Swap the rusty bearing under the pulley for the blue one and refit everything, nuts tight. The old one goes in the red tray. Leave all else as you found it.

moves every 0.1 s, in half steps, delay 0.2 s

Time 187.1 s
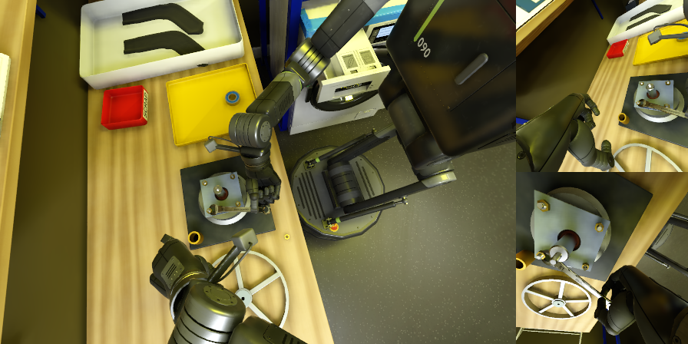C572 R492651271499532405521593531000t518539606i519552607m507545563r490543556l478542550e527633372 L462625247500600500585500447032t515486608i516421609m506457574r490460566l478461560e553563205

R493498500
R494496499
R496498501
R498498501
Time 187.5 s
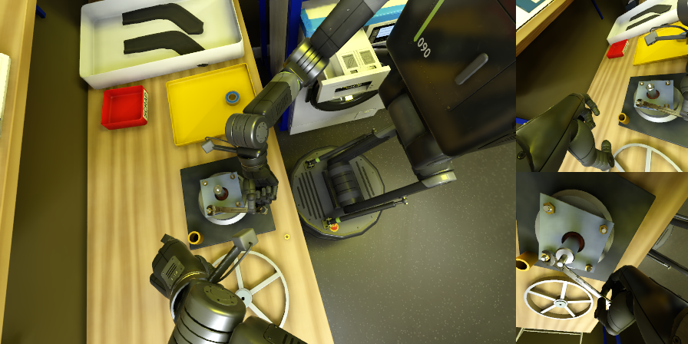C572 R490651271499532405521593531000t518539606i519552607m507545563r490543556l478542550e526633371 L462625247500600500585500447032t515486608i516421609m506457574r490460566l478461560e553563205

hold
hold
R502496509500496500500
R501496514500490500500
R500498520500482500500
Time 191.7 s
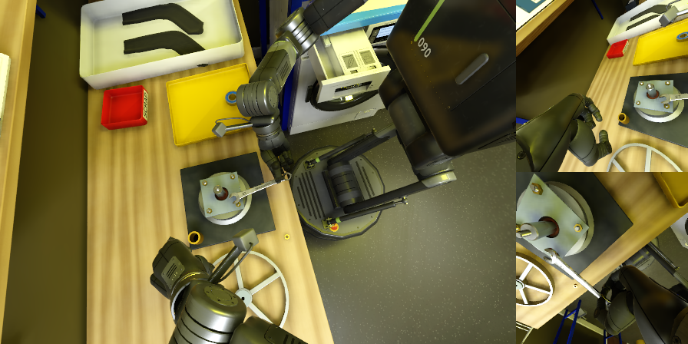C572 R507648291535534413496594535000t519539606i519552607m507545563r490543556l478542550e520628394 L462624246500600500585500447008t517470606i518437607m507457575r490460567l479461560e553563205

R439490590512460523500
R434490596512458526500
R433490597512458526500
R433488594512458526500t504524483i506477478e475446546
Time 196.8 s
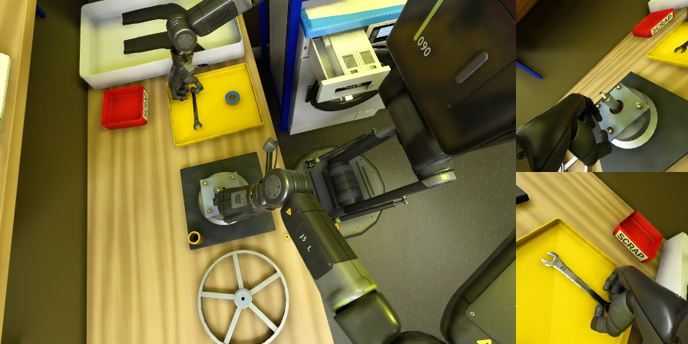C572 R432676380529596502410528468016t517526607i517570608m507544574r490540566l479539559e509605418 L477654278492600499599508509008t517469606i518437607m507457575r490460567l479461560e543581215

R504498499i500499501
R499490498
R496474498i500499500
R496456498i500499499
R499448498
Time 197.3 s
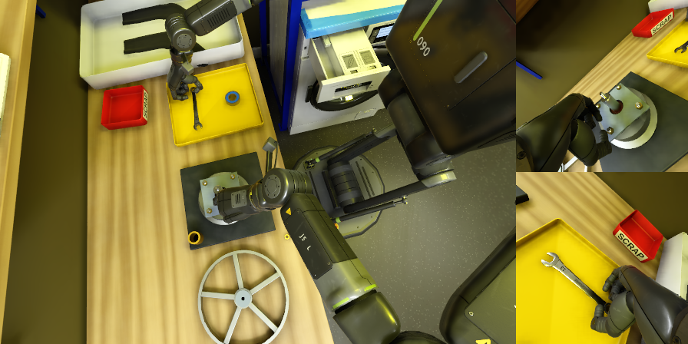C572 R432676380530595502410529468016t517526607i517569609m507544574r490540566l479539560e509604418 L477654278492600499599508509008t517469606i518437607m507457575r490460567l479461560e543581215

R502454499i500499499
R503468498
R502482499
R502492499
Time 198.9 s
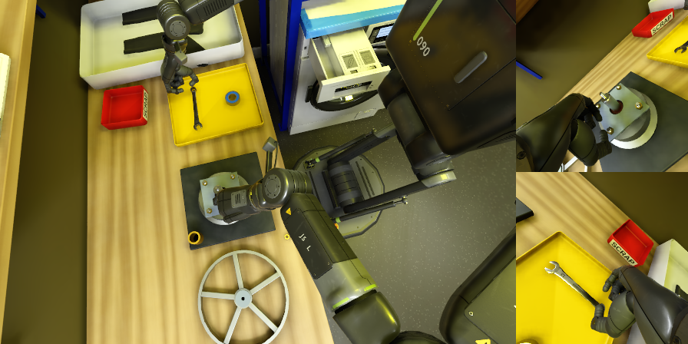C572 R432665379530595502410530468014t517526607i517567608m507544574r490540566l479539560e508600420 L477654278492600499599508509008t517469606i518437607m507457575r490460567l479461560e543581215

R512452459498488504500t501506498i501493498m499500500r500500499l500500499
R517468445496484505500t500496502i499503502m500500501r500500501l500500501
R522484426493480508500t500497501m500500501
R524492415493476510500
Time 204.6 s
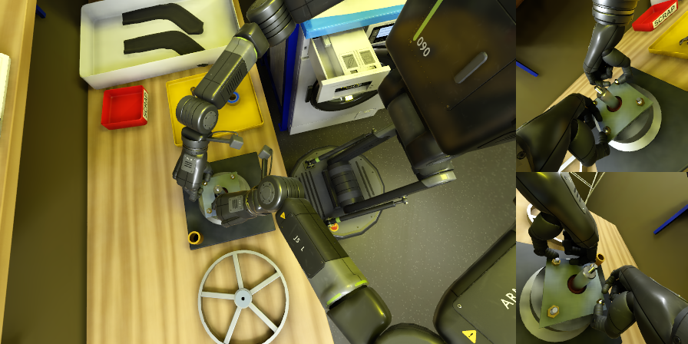C572 R452660292497600494463493407012t520527609i518562607m506543574r490541566l479539559e502609384 L475661278492600499599508509009t512470607i518437608m507457575r490460567l479461560e542585217

R557498500 L523500451t501500500
R543496463i500500499 L490498450
R521500445t500500501i501495497 L468498474
R475500466i501494497 L464494522e467498532
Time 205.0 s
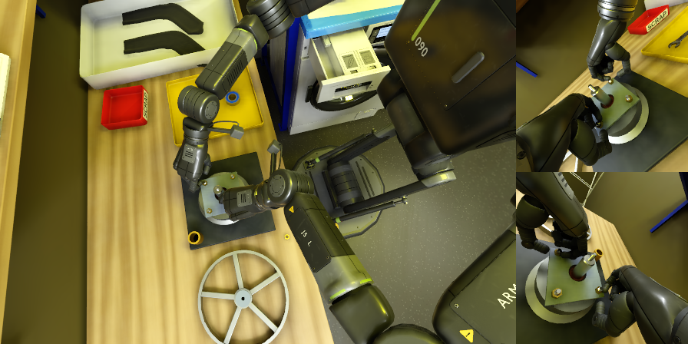C572 R452660298496600493462492408009t518531606i517566610m506543574r490541566l479539559e503610391 L479660280492600500599508508008t518469606i518435608m507457575r490460567l479461560e544585215

R442496506t500499500i500499499 L479496555e458504544
R457498539 L512498556e477508527
R486502558i500500501 L539500539t506499499e501510502
R522502546i500500501 L541500502e525502477
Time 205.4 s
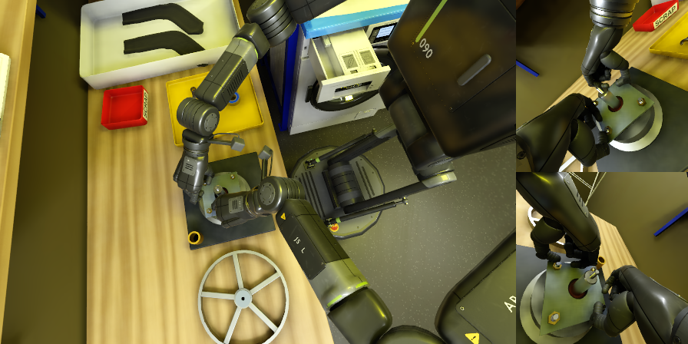C572 R453660290498600493463493407010t524528607i518563607m506543574r490541566l479539559e502608383 L475660277492600499599508509008t511470607i518437608m507457575r490460567l479461560e541584218

R544498515t489500499 L521500455t504500500e539490459
R541496465t497500500 L490498450t502500500
R522500442t500500501i501495497 L469498471t501500500
R485500459i501493497 L467494519
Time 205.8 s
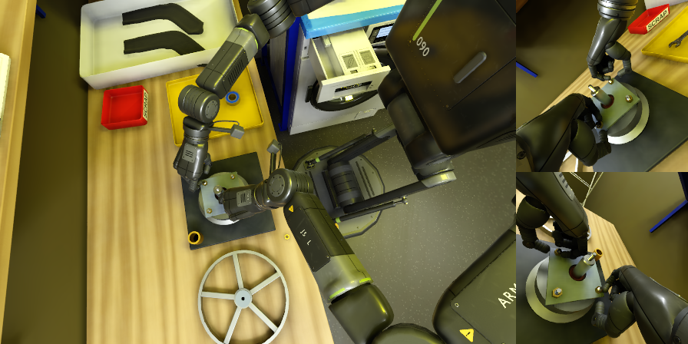C572 R453660299496600493462492408009t518531606i517566609m506543574r490541566l479539559e503609391 L479660280492600499599508508008t517469606i518435608m507457575r490460567l479461560e543585215

R445496503t501500500i500498499 L480496554
R458498541 L512498556t501499500e476508528
R486500558t494504498 L537498540t505499500
R521502545t490505498 L538498501t511500500
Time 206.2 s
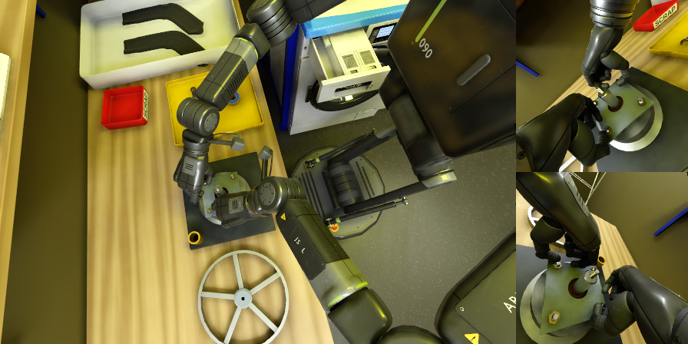C572 R453660291498600493463493407011t524527608i518563607m506543574r490541566l479539559e502609383 L475660277492600499599508509008t511470606i518437608m507457575r490460567l479461560e541585218

R554500502t496502499i500501500 L522500452t504500500
R543496461t499500500 L491498447t501500500
R522498439i500497499 L467500462e494488502
R494498448 L466496518e463498535
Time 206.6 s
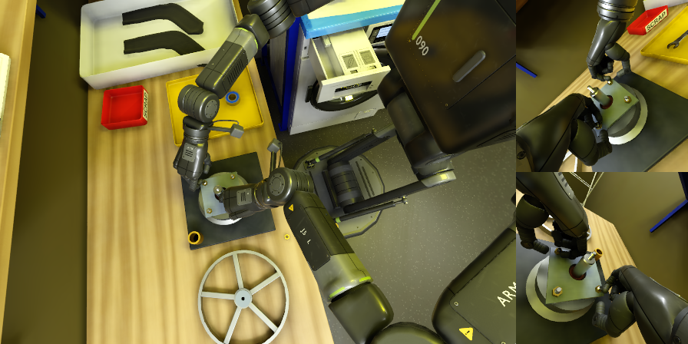C572 R453660299496600493462492408008t517531606i517566609m506543574r490541566l479539559e503610391 L479660280492600500599508507008t518469606i518435608m507457575r490460567l479461560e543585216

R477494472i499504502 L482494550e458506544
R475496521t501501500i500503501 L515494554e476512528
R497494540 L539496539t506499499e498508507
R534494532t500504497 L534496492t507498498
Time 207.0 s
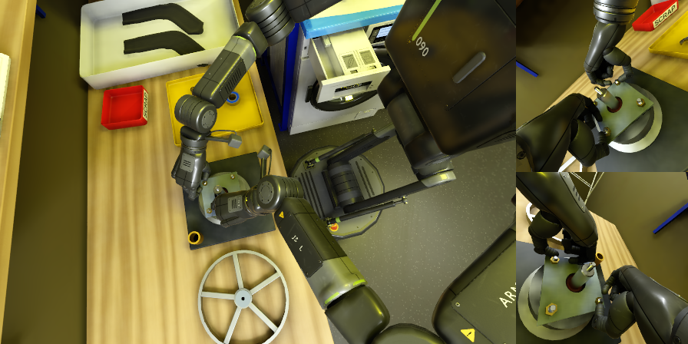C572 R451661293498600494463493407011t518527609i518562607m506543574r490541566l479539559e502609384 L475661277492600498599508509008t511470607i518437608m507457575r490460567l479461560e541584218

R558498507t500501499 L524498455t502499499
R533498481 L499498466
R507502470t500499500i501494497 L486500491t499500501
R501502472i502492497 L485496514
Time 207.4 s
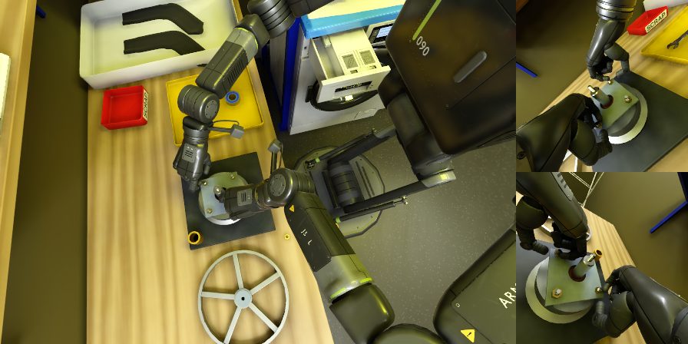C572 R453660299496600492462491408010t518531606i517568610m506543574r490541566l479539559e504610391 L479660280492600499599508508009t518469606i518434609m507457575r490460567l479461560e543584215

Ri501495498
Ri500499500
Ri499501501
hold
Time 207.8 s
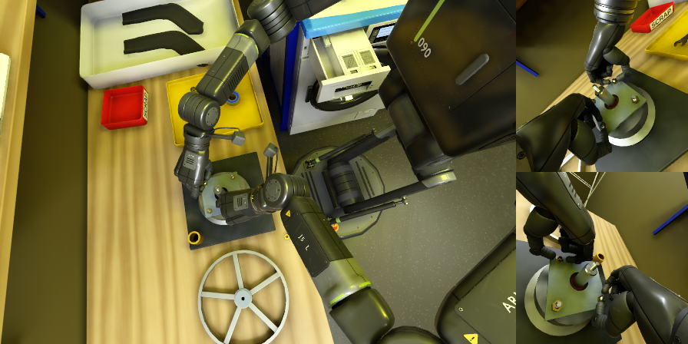C572 R454660294497600493463492407007t518530606i518562607m506543574r490541566l479539559e503610387 L478660278492600499599508509007t518469607i518437608m507457575r490460567l479461560e542585216

hold
R502496499
L503498500
R500498500
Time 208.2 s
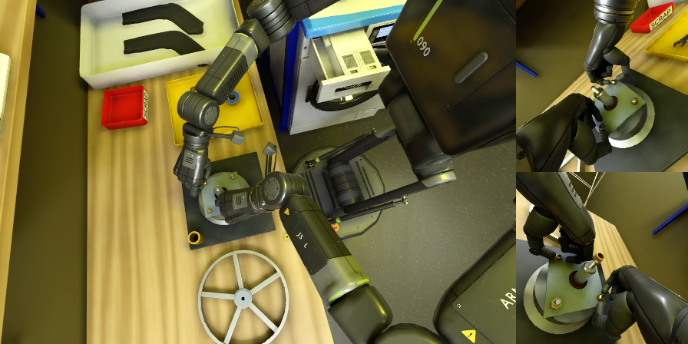C572 R453660295497600493463492407008t518531606i518563608m506543574r490541566l479539559e503610387 L477660279492600499599508509007t517469607i518437608m507457575r490460567l479461560e542585217

hold
hold
hold
R514498485 L493498483
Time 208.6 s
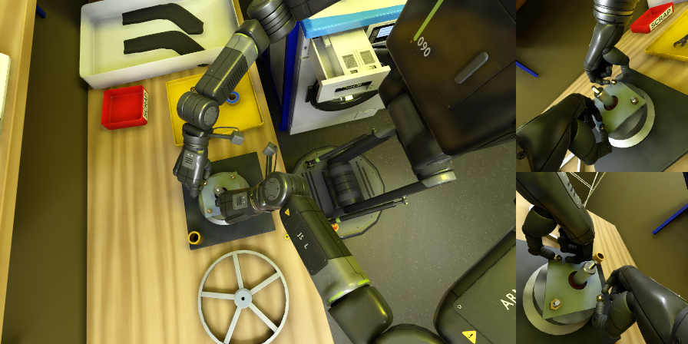C572 R453660294497600493463492407008t518531606i518563608m506543574r490541566l479539559e503609387 L477660279492600499599508509007t517469607i518437608m507457575r490460567l479461560e542585217

R517498473 L482498476
R490500483 L478498504e484496515
R454498509 L486498545e468502534
R461500539 L515498551t502497498e479506523
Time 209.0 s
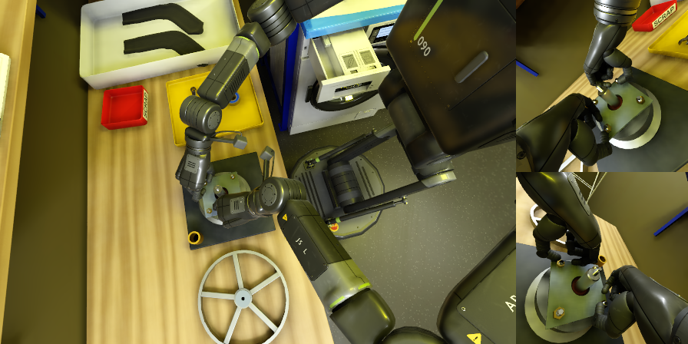C572 R455660292497600493463492407008t518530606i518563608m506543574r490541566l479539559e503610385 L476660276492600499599508509009t517471607i518437608m507457575r490460567l479461560e543584216

R486502558t494501501e500496547 L536496535t506497498
R520504547 L535498487t506496498
R540500517t489497501 L522500452t502500500
R541500467 L488500450t500501501
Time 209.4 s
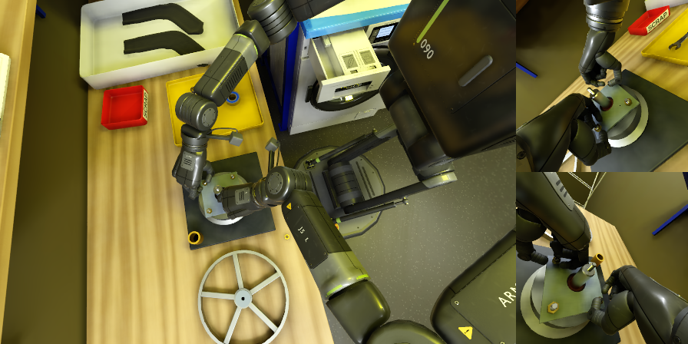C572 R452660296497600493463492408006t523532606i518563608m506543574r490541566l479539559e502609386 L479660281491600500599509508007t517469606i518437608m507457575r490460567l479461560e540585219

R518500447t499500499i501494497 L468500467
R475500469i501494498 L467494519e467498532
R445496503t501500500i500499499 L480496554e458504544
R458498541 L512498556e476508528
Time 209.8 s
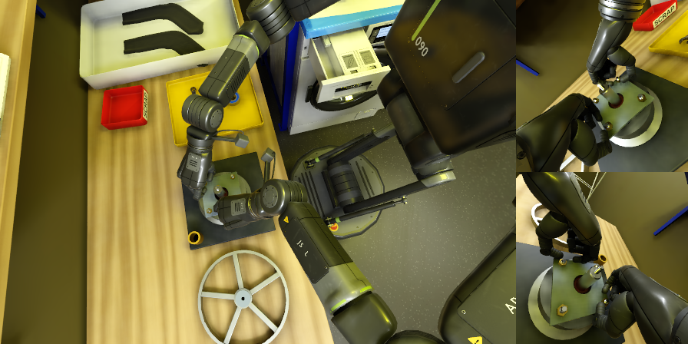C572 R455660291497600493463492408008t517531606i518563608m506543574r490541566l479539559e503610387 L475660275492600499599508509008t518469607i518437608m507457575r490460567l479461560e544584215

R486502558t494503500i500501500 L537498540t506499499
R520504547t489501500 L540498500t510500499
R542502516t488499500 L519500451
R541498465t497500500i500499500 L488500447t501500500
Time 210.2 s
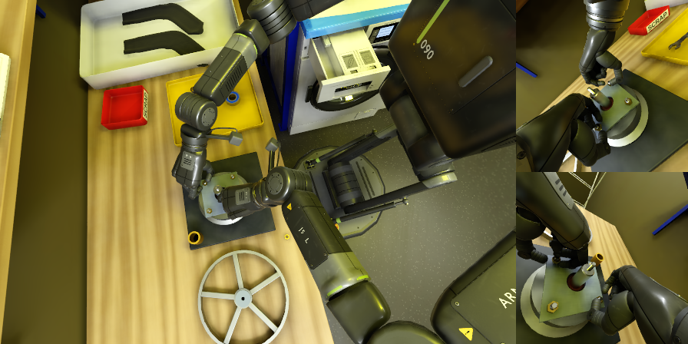C572 R452660296497600493463492408007t522532607i518563607m506543574r490541566l479539559e502609386 L479660282492600500599508508008t516469606i518437608m507457575r490460567l479461560e540585219

R520500443t500499500i501494498 L466500458e496488501
R480500463t501499500i501492497 L468496514e468498531
R447496502t501500500i500498499 L482496553t499500500e459504543
R457498542 L511496559
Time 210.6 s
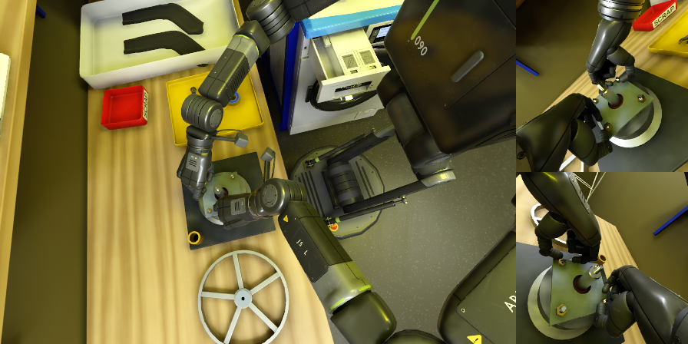C572 R455660293497600493462492408008t516531606i517564608m506543574r490541566l479539559e503610387 L476660275492600499599508508008t518469606i518437608m507457575r490460567l479461560e544584215

R486502558t494504499 L533496538
R520504547t492502499i500501501 L534500485t504499499
R544500509t491500499 L519500449t501500500
R543498463t498499500 L489498448e519484476
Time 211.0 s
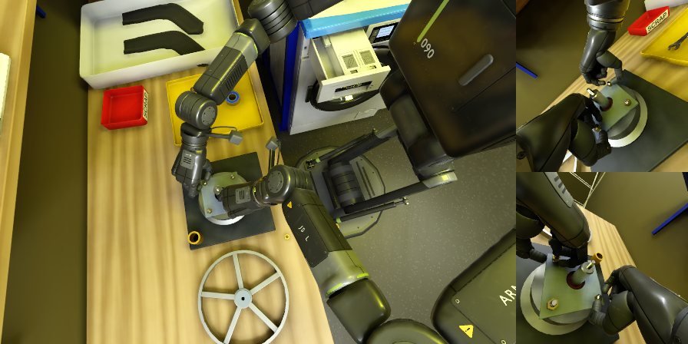C572 R452660297496600493462492408007t521531607i518563607m506543574r490541566l479539559e502609386 L479660282492600499599508508008t517469606i518437608m507457575r490460567l479461560e540585219

R522500442 L469498468
R491500454i501495498 L467496519
R447494502i500498499 L482496553
R458498541e492484513 L512498556
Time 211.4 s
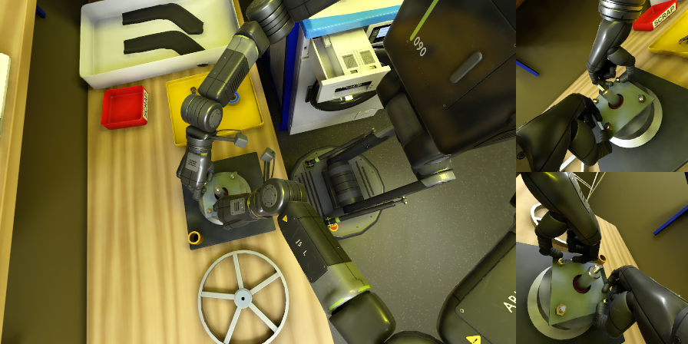C572 R455660291497600493463492408008t517531606i518564608m506543574r490541566l479539559e503610387 L475660275492600499599508509008t518470606i518437608m507457575r490460567l479461560e543583215

R487502560t494503499 L537498540t505500500
R521502549t490501500 L540498503e522496476
R541502522t488497501 L521500455t504500500e536486461
R542502469t496498500 L490500450t502500500
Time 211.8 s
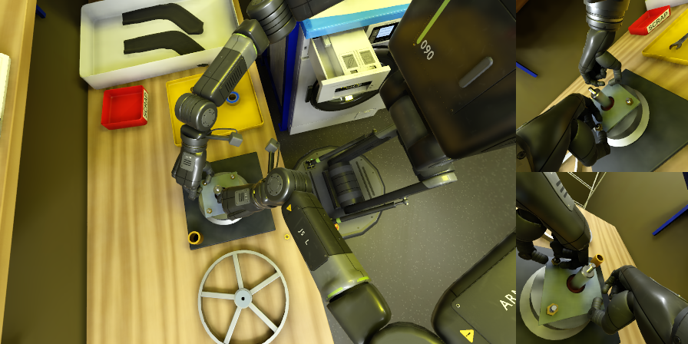C572 R452660295497600493463492407005t523533605i518563608m506543574r490541566l479539559e502608386 L479660281492600500599508508008t516469606i518436608m507457575r490460567l479461560e541585218

R512502452t500499500 L470498473t501500500
R469498471i501495498 L463496520
R442494506i500499499 L478498554
R458498541t499502500 L512498556e476508528
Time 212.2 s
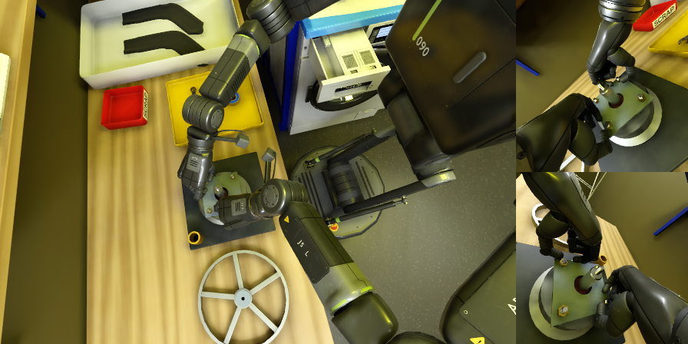C572 R455660291497600493463492408008t516531606i518563608m506543574r490541566l479539559e503610387 L476660275492600499599508509008t518470606i518437608m507457575r490460567l479461560e543583215

R486500555t494504499i500500501 L537498540t505499500
R521504545 L541498502t511499500
R552500504t494502499 L522500452t503499500
R543498463t498500500 L489498448t501500500
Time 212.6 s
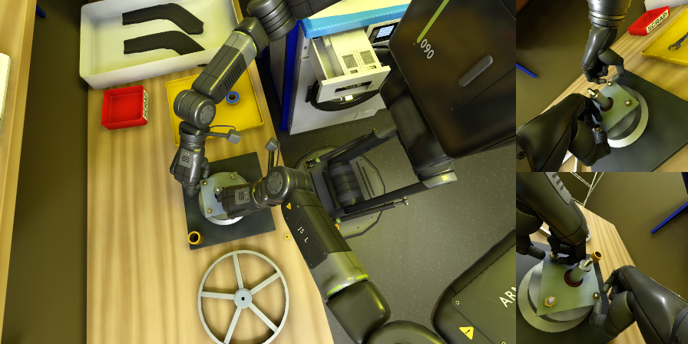C572 R451660297496600493462492408008t520530607i518563608m506543574r490541566l479539559e502608387 L479660282492600500599508508008t516470607i518437608m507457575r490460567l479461560e540584219

R522500442i501498499 L467500462e496488501
R492500449t501500500 L467496517e467498532
R475498473i500502500 L484494552e459506543
R466496528 L513494555e474510529
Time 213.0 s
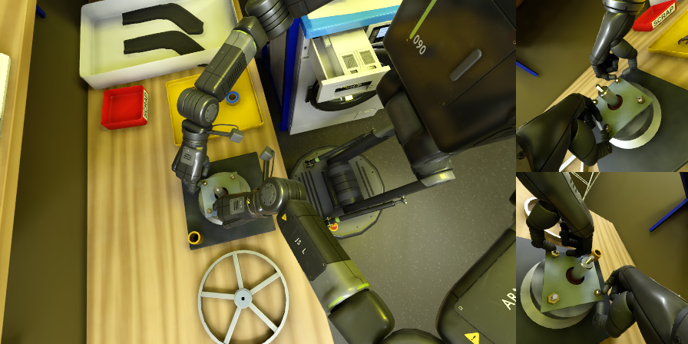C572 R453660294497600492462492408008t517530607i518562608m506543574r490541566l479539559e503609389 L475660276492600499599508508009t517470607i518437608m507457575r490460567l479461560e543583215

R494496542t497505497 L536496538t505499499e498508504
R534496529t498504496 L534498485t505498498e524498475
R558498502t500501499 L522500449t501499500e537490460
R544496465 L490496450e521486477
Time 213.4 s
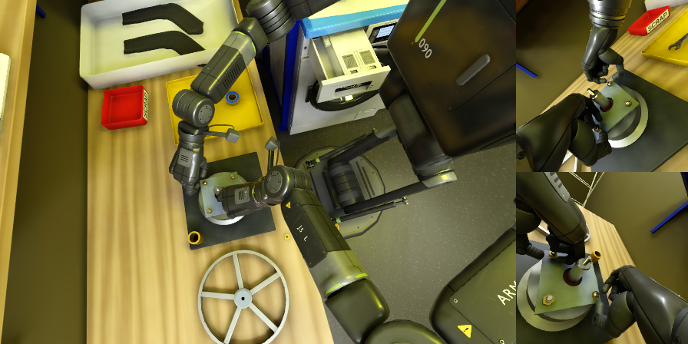C572 R451660297497600493463492408007t517531606i518563607m506543574r490541566l479539559e502608387 L479660282492600499599508508008t517470606i518437608m507457575r490460567l479461560e540584219

R522500442 L468498474t499500500e495492504
R488500454t500499501i501494498 L465494521e468500531
R444496502 L480498554
R458500541 L512498556
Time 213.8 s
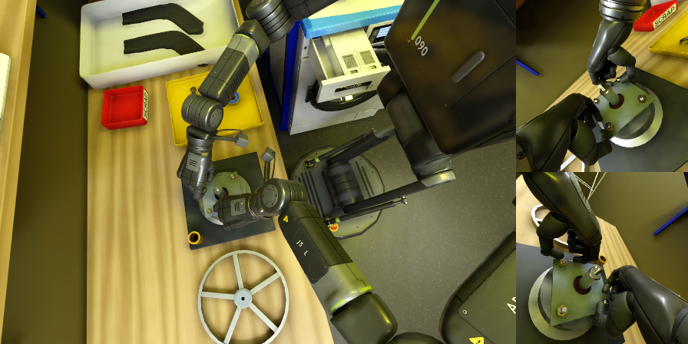C572 R455660291497600493463492408007t518532606i518564608m506543574r490541566l479539559e503610387 L475660275492600499599508509007t518469606i518437608m507457575r490460567l479461560e543582215

R487504560i500501500 L537498540t505500500
R521504549t492499500 L540498500t509499500
R539502523t490495501 L522500456t504500500e536488461
R528500484t495498500i500497499 L499500466t502500500
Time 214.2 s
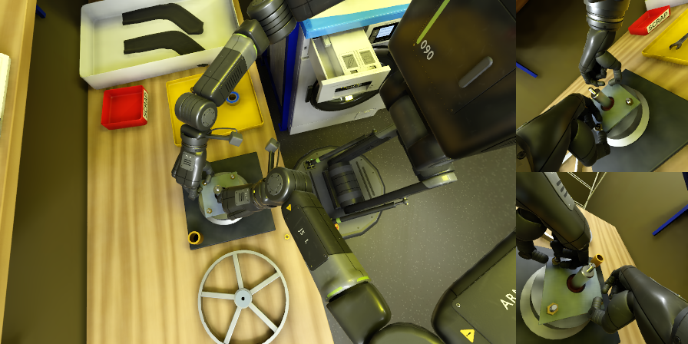C572 R453660293498600492464492407004t527535605i518563608m506543574r490541566l479539559e502609386 L478660281492600500599508508008t514469606i518437608m507457575r490460567l479461560e540584219

R499500478t498500500 L486500495
R485500486i501492497 L485496516
Rt501500500i501497499
Rt501500500i500499500
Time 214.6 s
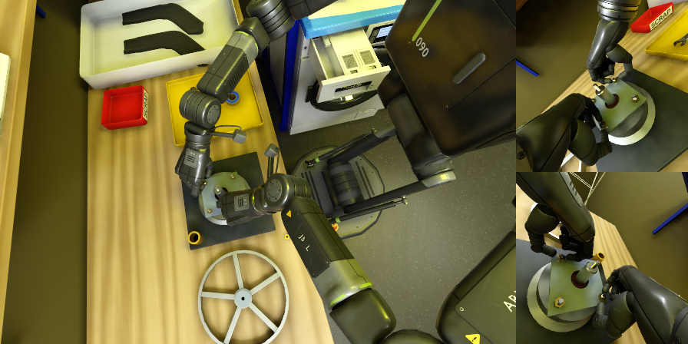C572 R454660295497600493463492408008t516530606i518564608m506543574r490541566l479539559e503610389 L478660278492600500599508508008t518469606i518437608m507457575r490460567l479461560e542583216

R500496503i500501501
L501498502
R507498492 L497498492
R517500475e498498484 L487498475
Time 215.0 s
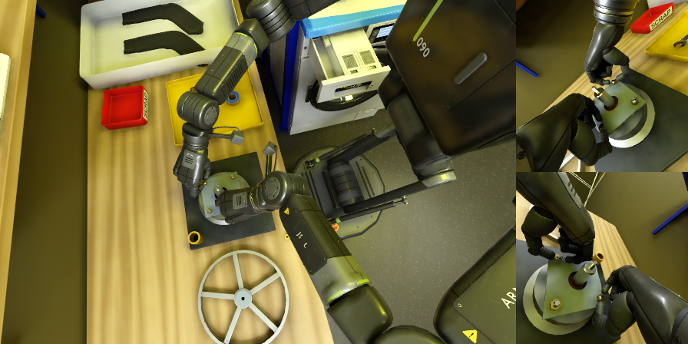C572 R453660294497600493463492407007t517531606i518562608m506543574r490541566l479539559e502609387 L477660279492600499599508509008t518469606i518437608m507457575r490460567l479461560e541583217

R505500476e496494478 L480498487
R466498495 L480498527
R454498522 L499498553
R472498550t495502499 L528498549
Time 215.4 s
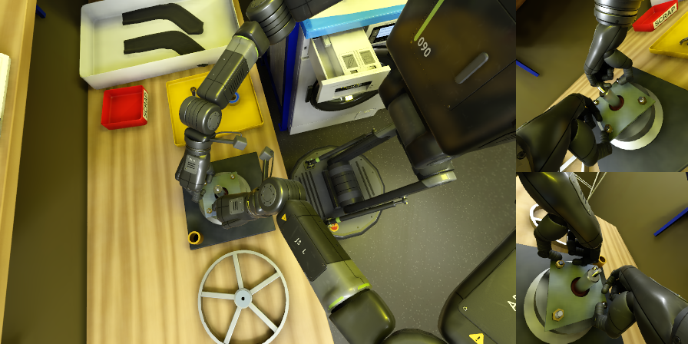C572 R455660291497600493463492407009t518529607i518563608m506543574r490541566l479539559e502609385 L475660276492600499599508509009t517471607i518437608m507457575r490460567l479461560e542582216

R504502556t493503499 L537496517t506498499e510500490
R533500535t490500499 L531500467t503499500e531488465
R548500484t494500500 L504498448t501500500
R531500452t498499500 L475500453
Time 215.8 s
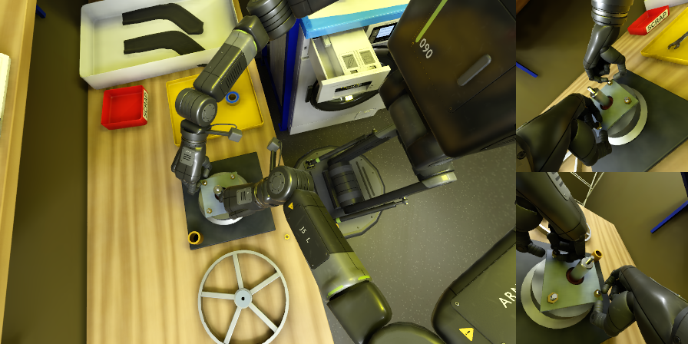C572 R452660298496600493462492408007t520531606i518564608m506543574r490541566l479539559e502608389 L480660281491600499599509508008t517469606i518436608m507457575r490460567l479461560e540584218

R502500452i501493497 L465496496
R454496485 L471496541
R448498524 L497498560
R471500551i500501500 L528500551e487508517
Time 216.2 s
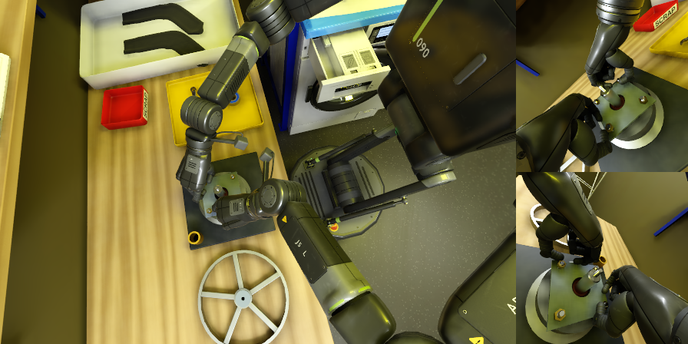C572 R455660291497600493463493407009t518529607i518563608m506543574r490541566l479539559e502609386 L475660276492600499599508509008t516469606i518437608m507457575r490460567l479461560e542582215

R504502552t492505499 L542500523t507500500e510500490
R537502530t490504498 L535500479t507500500e531492467
R553500484t497501499 L505498446t502500500
R533500451t499500500i501497499 L475498449
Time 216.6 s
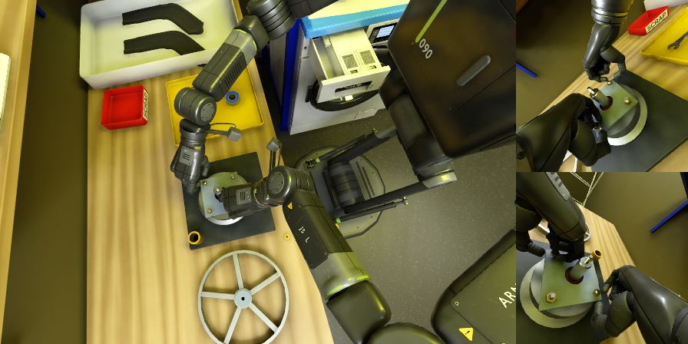C572 R452660298497600493462492408008t518531606i518564608m506543574r490541566l479539559e502608389 L479660281492600500599508508007t516469606i518437608m507457575r490460567l479461560e540584218

R506502444t500499501i501493498 L461498471
R473500463i501493498 L473496527
R450496517t501501500i500498500 L495496554t500499499e464508539
R471496549i500501500e495490531 L524496552e484506519
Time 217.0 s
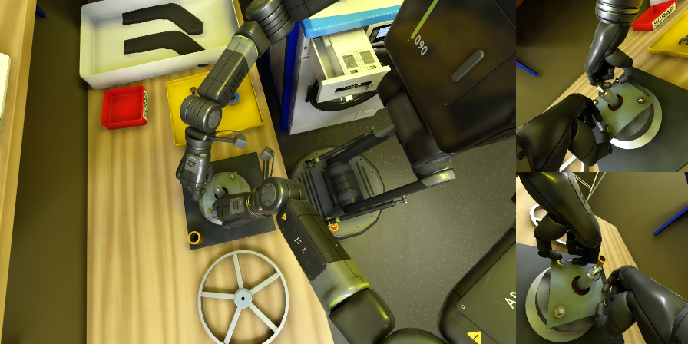C572 R454660291497600493463493408011t517528607i518563608m506543574r490541566l479539559e502610385 L475660276492600499599508509008t517470607i518437607m507457575r490460567l479461560e543582215

R504498552t494506497 L534496515e512500489
R543498521t494505497 L531502465e537492460
R553500478t499501499 L512500452
R534498448 L493498480
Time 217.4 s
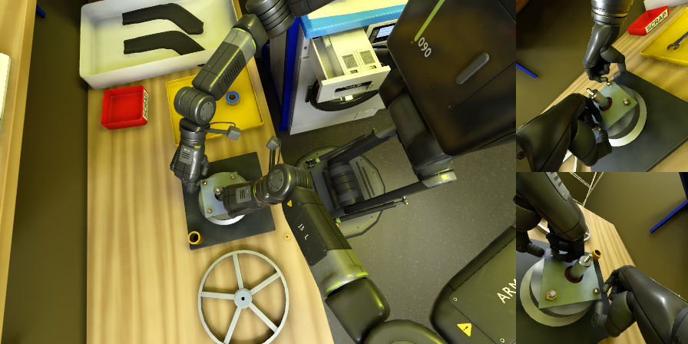C572 R452660298497600493462492408008t518531606i518563608m506543574r490541566l479539559e502608389 L479660281492600499599508508007t518469606i518437608m507457575r490460567l479461560e540584218

R508500444t501499501i501497499 L486496511
R461498481t500499501 L491496512
R448496524i500499500 L495498506
R471500551
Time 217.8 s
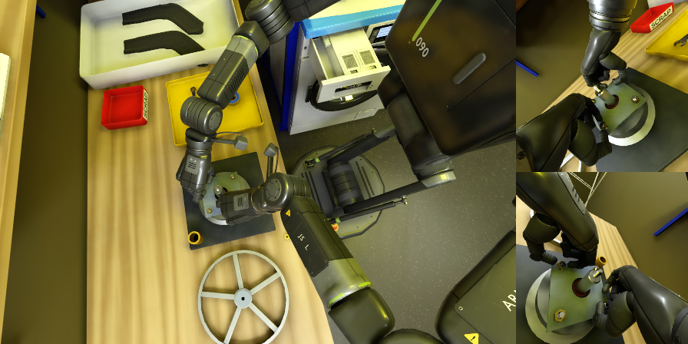C572 R455660291497600493463492407008t519530606i518564608m506543574r490541566l479539559e502609386 L478660278492600499599508509008t518469606i518437608m507457575r490460567l479461560e542583216

R502504553t494500500
R532504533t491497501
R546500488t493499500
R529500456t498500500
